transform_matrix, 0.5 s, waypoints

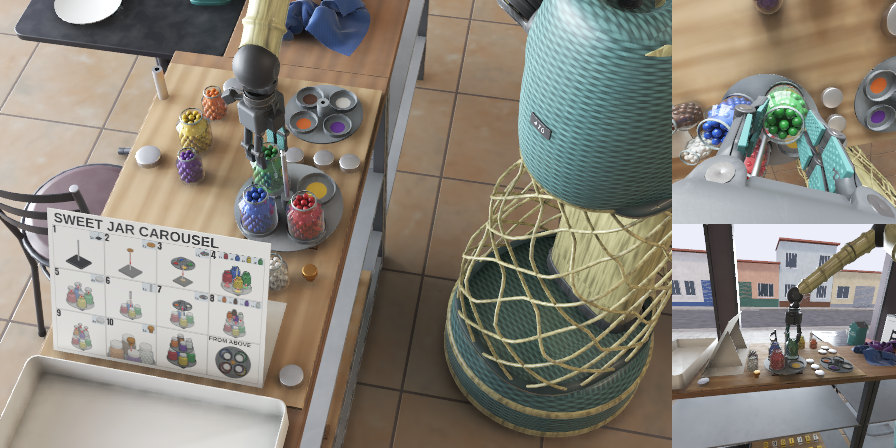R 648 -308 958, 0 1 -100, -95 -31 -1, 49. Base. Camera 1120 878 2388, -28 -53 -80, -87 50 -3
matrix: 0.307 -0.952 0.004 0.648 -0.952 -0.307 0.005 -0.308 -0.004 -0.005 -1.000 0.958; gripper: 0.049
base: 0.000 0.000 0.000

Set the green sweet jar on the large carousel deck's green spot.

matrix: 0.307 -0.952 0.004 0.648 -0.952 -0.307 0.005 -0.308 -0.004 -0.005 -1.000 0.940; gripper: 0.034
